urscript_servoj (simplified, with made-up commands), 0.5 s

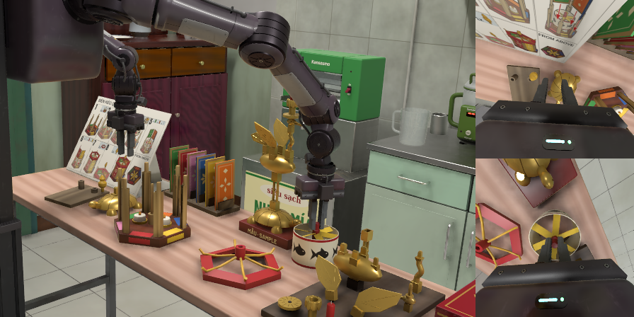R joints 72 43 -115 51 -52 12 47, 529 -427 855, 0 0 -100, 84 -54 0, 12. L joints 88 39 -126 86 -53 1 -34, 488 250 908, 0 0 -100, 15 -99 0, 26. Torso joints 883. Base. Camera -665 -1163 1392, 74 62 -26, 65 -76 4
right: servoj([1.2651, 0.7517, -2.0104, 0.8876, -0.9111, 0.2054, 0.8266])
right: rq_move(227)
left: servoj([1.5368, 0.6884, -2.1913, 1.5022, -0.9239, 0.0142, -0.5890])
left: rq_move(194)
set_torso([0.883])
set_base([0.000, 0.000, 0.0000])

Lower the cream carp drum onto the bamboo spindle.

right: servoj([1.4697, 0.9032, -2.0126, 1.1632, -1.0608, 0.1412, 0.8795])
right: rq_move(235)
left: servoj([1.5395, 0.6908, -2.1910, 1.5059, -0.9256, 0.0140, -0.5885])
set_torso([0.882])
set_base([0.000, 0.000, 0.0002])
